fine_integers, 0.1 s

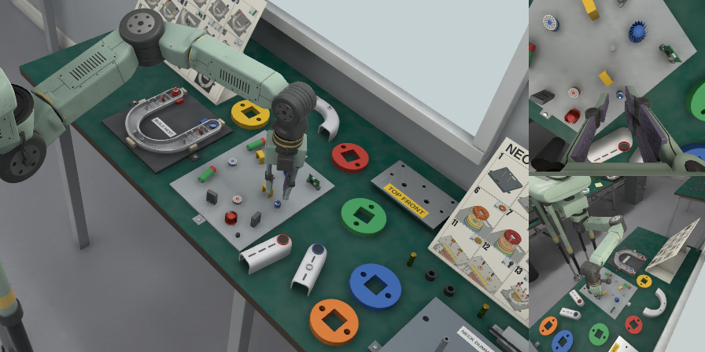R 695 -296 60, -1 1 -100, 75 -66 -1, 26. Base. Camera -10 -937 1093, 49 48 -73, 77 -63 10
69527,-29559,6033,-28530,-12863,40,2625,0,0,0

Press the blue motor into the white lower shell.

69483,-30391,4950,-28616,-12882,7,2625,-16,28,4
